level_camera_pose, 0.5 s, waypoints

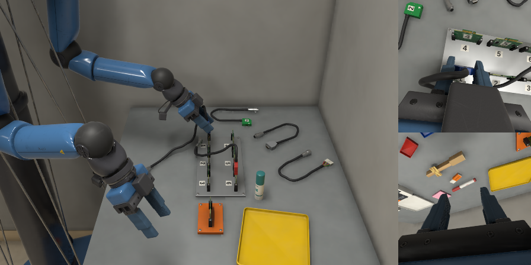R -107 667 612, 50 85 -18, 35 0 94, 54. L 13 778 1141, 64 77 -2, -3 0 -100, 35. Base. Camera 873, -1 58 82, 100 2 0
R473667403550585482535500594054 L503695535564577498497500400035 B500500500

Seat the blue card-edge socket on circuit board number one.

L504695535555583499497501400000
